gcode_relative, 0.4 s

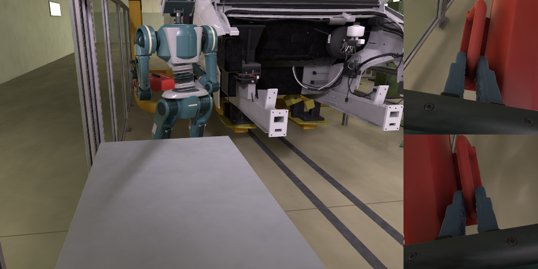R 407 -151 106, 64 13 -76, 0 -99 -17, 14. L 408 152 106, 64 -13 -76, -1 -99 17, 14. Base. Camera -1913 950 518, 82 -47 -32, -50 -87 0

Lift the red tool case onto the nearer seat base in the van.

T1 G91 G1 X0.0 Y0.0 Z0.0 A0.0 B0.0 C0.0 S0.0
T2 G91 G1 X0.0 Y0.0 Z0.0 A0.0 B0.0 C0.0 S0.0
M100 (base) 120.0 -2.4 -9.8
